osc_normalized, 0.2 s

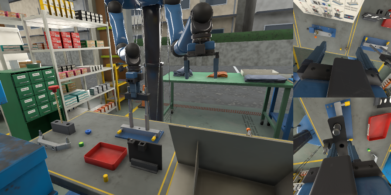R 496 131 987, 0 0 -100, 100 0 0, 34. L 566 461 1110, 11 6 -99, 0 -100 -6, 94. Base. Camera 1210 512 1231, -87 -39 -31, -39 92 -4

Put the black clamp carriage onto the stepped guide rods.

[0.002, 0.002, -0.262, 0.000, 0.000, 0.000, 1.00, 0.000, 0.000, 0.000, 0.000, 0.000, 0.000, -1.00, 0.000, 0.000, 0.000]
